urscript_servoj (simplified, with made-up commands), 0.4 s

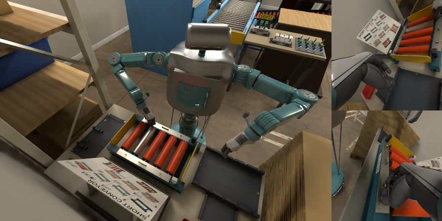R joints 37 82 -60 137 65 -37 -3, 322 -231 72, 0 1 -100, 53 85 1, 9, tips 15 29 107, 18 61 108, 7 45 62. L joints 102 68 -87 114 93 -58 2, 479 241 247, 0 -1 -100, -71 70 -1, 20, tips 15 -29 125, 21 -64 125, 4 -64 125. Torso joints 306. Base. Camera 897 58 941, -62 -20 -76, -31 95 1
right: servoj([0.6479, 1.4392, -1.0524, 2.3880, 1.1337, -0.6515, -0.0500])
right: rq_move(232)
right: set_thumb([0.015, 0.029, 0.107])
right: set_index([0.018, 0.061, 0.108])
right: set_middle([0.007, 0.045, 0.062])
left: servoj([1.7738, 1.1841, -1.5179, 1.9980, 1.6264, -1.0184, 0.0428])
left: rq_move(202)
left: set_thumb([0.015, -0.029, 0.125])
left: set_index([0.021, -0.064, 0.125])
left: set_middle([0.004, -0.064, 0.125])
set_torso([0.306])
set_base([0.000, 0.000, 0.0000])

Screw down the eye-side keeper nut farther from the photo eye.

right: rq_move(207)
right: set_thumb([0.016, 0.023, 0.106])
right: set_index([0.017, 0.070, 0.107])
right: set_middle([0.006, 0.044, 0.073])
left: set_thumb([0.015, -0.029, 0.124])
set_base([0.000, 0.000, -0.0004])
